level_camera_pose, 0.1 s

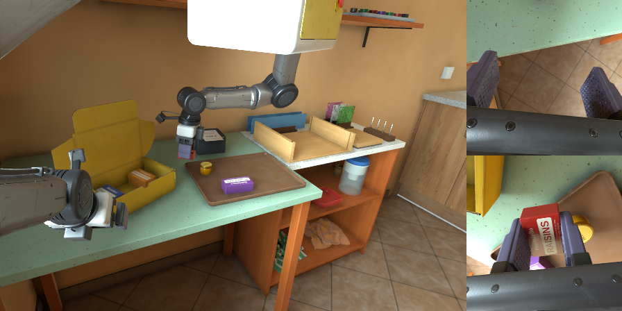R -131 383 838, -10 100 0, 10 0 100, 35. L -249 364 445, -8 76 64, 99 0 12, 94. Base. Camera 485, 3 42 91, 100 -6 0
R467596460490600500510500600035 L438591361492576564599500512094 B500500500

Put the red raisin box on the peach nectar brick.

R451596451490599504535500594029
